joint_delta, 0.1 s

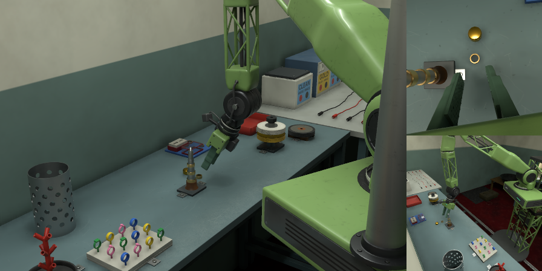R joints 6 58 125 141 30 -3, 778 -3 850, 38 28 -88, 58 -81 -1, 37. Torso joints 816. Camera -451 685 1483, 82 -45 -35, -49 -87 -2

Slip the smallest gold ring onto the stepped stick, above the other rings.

R487514471501494515500
